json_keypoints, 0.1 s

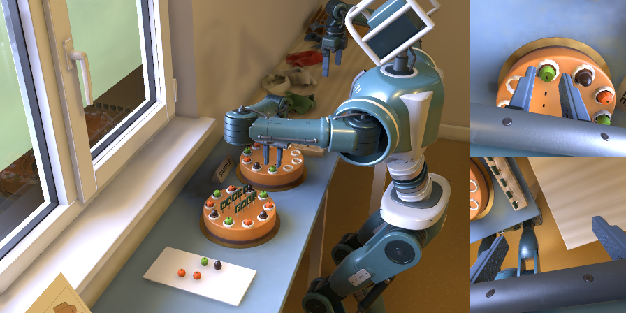R 338 -319 304, 0 0 -100, 0 -100 0, 110. L 380 59 99, 1 0 -100, 100 9 0, 31. Base. Camera -308 1497 1070, 43 -74 -51, -87 -50 -1
{"right": {"points": [338.4, -319.2, 424.0, 338.4, -254.1, 304.1, 338.4, -384.1, 304.0]}, "left": {"points": [379.6, 59.3, 218.7, 405.9, 61.1, 98.9, 354.6, 56.4, 98.6]}, "base": [0.0, 0.0, 0.000]}

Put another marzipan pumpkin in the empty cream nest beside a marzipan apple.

{"right": {"points": [338.5, -319.0, 424.2, 338.4, -254.0, 304.2, 338.4, -384.0, 304.2]}, "left": {"points": [378.0, 94.4, 247.6, 404.4, 95.8, 127.8, 353.1, 92.0, 127.5]}}
